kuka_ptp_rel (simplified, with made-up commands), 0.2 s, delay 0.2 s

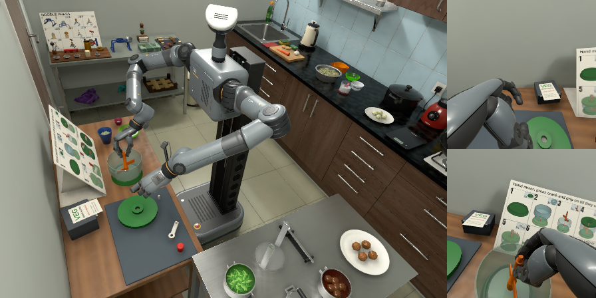R joints 52 50 -67 115 -156 67 -75, 513 -7 939, 15 37 -92, 97 -25 6, 8, tips 17 34 124, 25 60 125, 6 56 125, -13 52 121. L joints 99 106 -123 116 -109 18 -106, 516 302 1026, 18 -45 -88, -93 -36 0, 21, tips 17 -20 107, 26 -72 109, 6 -44 75, -13 -40 66. Torso joints 733. Base. Camera 697 1022 1892, -45 -60 -66, -86 50 12

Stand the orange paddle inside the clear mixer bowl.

R: PTP_REL {A1 -0.14, A2 -0.08, A3 -0.13, A4 -0.11, A5 -0.26, A6 -0.13, A7 0.10}
R: GRIP(0.0)
R: SET_thumb({thumb_x 0.4, thumb_y 1.5, thumb_z -0.1})
L: PTP_REL {A1 0.01, A2 0.03, A3 0.01, A4 0.05, A5 -0.06, A6 0.03, A7 0.05}
